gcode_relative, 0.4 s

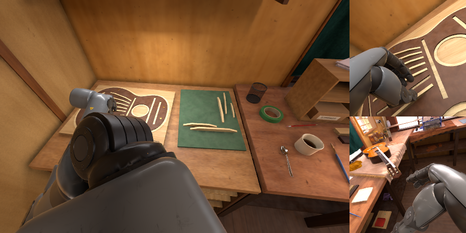R 416 -426 1244, 47 60 -65, 77 -64 -3, 96, tips 17 -13 122, 29 106 123, 6 107 125, -18 107 121. L 35 670 946, 2 5 -100, -41 -91 -6, 15, tips 17 -31 124, 25 -62 125, 6 -63 124, -13 -40 66. Base. Head 62 48. Camera 86 69 1477, 31 59 -75, 89 -46 0

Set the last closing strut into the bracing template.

T1 G91 G1 X-0.5 Y-0.4 Z0.0
T2 G91 G1 X107.3 Y-39.9 Z0.6 A0.1 B-0.1 C-14.8 S15.0
